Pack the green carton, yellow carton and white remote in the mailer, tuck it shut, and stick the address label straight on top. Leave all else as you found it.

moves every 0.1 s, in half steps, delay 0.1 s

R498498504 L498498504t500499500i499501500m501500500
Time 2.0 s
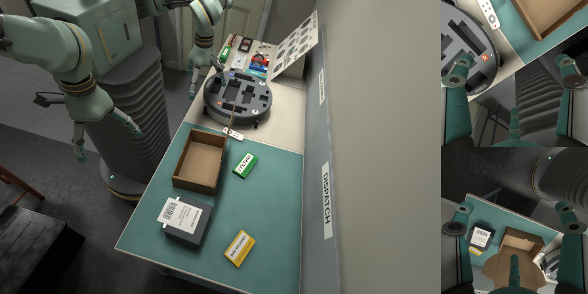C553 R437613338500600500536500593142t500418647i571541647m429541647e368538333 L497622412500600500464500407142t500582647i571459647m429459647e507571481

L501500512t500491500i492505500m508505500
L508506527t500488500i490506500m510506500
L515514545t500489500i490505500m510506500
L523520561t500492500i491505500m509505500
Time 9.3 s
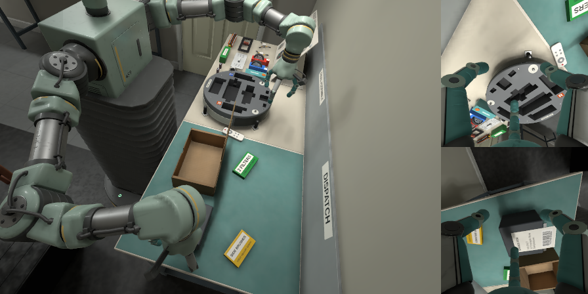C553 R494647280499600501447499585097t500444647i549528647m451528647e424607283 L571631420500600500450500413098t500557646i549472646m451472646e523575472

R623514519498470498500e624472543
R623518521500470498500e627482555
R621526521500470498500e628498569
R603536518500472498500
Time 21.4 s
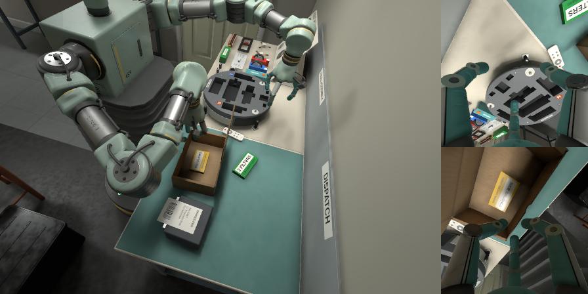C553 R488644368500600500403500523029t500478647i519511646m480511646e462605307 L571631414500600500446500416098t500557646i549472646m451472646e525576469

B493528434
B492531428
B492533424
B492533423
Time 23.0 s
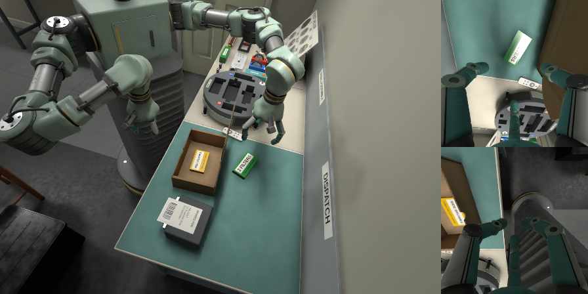C553 R453644369500600500430500571030t500477647i519511647m480511647e398605331 L548631365499600500409500458098t500557646i549472646m451472646e538576436

hold
hold
hold
hold
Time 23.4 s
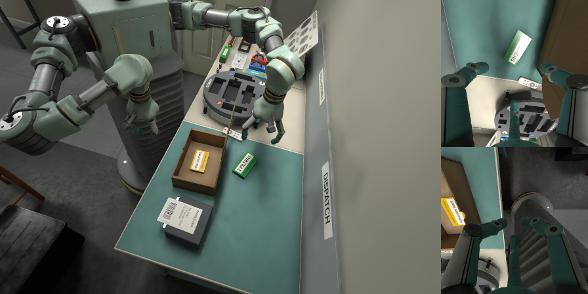C553 R453644369500600500430500571030t500477647i519511647m480511647e398605331 L548631365499600500410499457098t500557646i549472646m451472646e538576436

L492518498
L488542493
L481576487
L479596485
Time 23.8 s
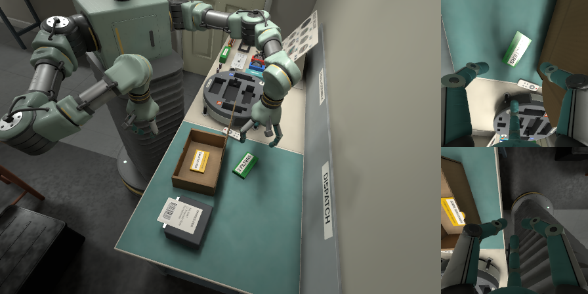C553 R453644369500600500430500571030t500477647i519511647m480511647e398605331 L547636364500600500410500457098t500557646i549472646m451472646e538578435

L477610485
L481608487
L486594491
L492572498
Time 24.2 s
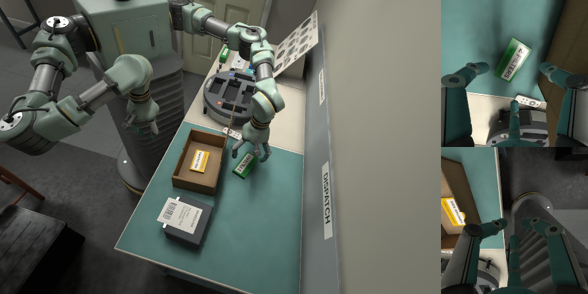C553 R453644369500600500430500571030t500477647i519511647m480511647e398605331 L543656361499600500409500457098t500557646i549472646m451472646e538589432

L496540502
hold
hold
hold
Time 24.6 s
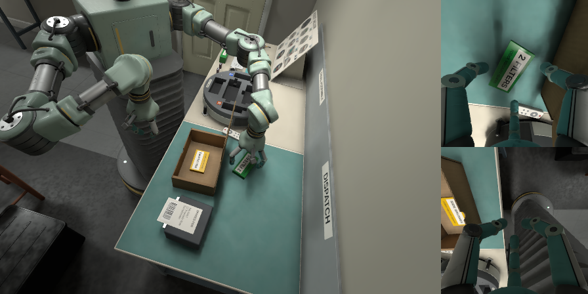C553 R453644369500600500430500571030t500477647i519511647m480511647e398605331 L543663361500600500410500457098t500557646i549472646m451472646e537595431

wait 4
L498496502
hold
hold
hold
L500514504
L498532504
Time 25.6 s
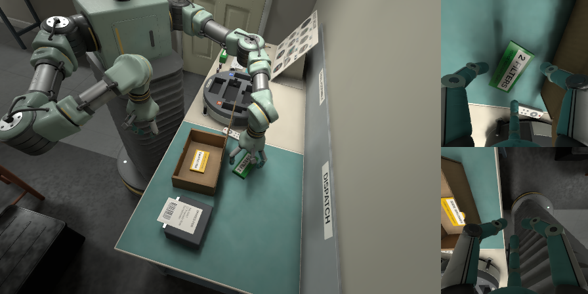C553 R453644369500600500430500571030t500477647i519511647m480511647e398605331 L543663360500600500410500457098t500557646i549472646m451472646e537595431

L498542504
L498538504
L500530504
L500522504
